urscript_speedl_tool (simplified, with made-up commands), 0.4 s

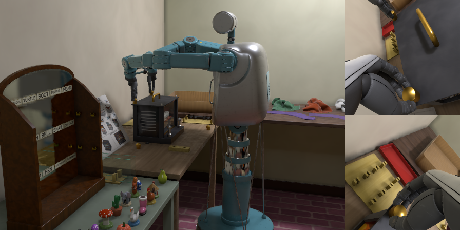R -135 396 2453, -3 98 -20, 13 20 97, 19, tips 15 28 124, 25 59 125, 7 64 125. L -218 396 2182, 1 98 -20, 5 -20 -98, 17, tips 16 -28 124, 24 -65 125, 6 -57 125. Base. Camera 644, 0 22 98, 100 0 0

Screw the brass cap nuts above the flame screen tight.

right: speedl(in_tool([-0.006, 0.001, 0.000, 0.00, 0.12, 0.56]), a=5)
right: rq_move(247)
right: set_thumb([0.006, 0.023, -0.015])
right: set_index([-0.002, -0.011, -0.007])
right: set_middle([-0.002, -0.013, -0.007])
left: speedl(in_tool([0.005, -0.001, -0.001, 0.00, -0.12, 0.55]), a=5)
left: rq_move(251)
left: set_thumb([0.005, -0.020, -0.015])
left: set_index([-0.002, 0.012, -0.009])
left: set_middle([-0.001, 0.010, -0.006])
set_base([0.000, 0.000, 0.000])
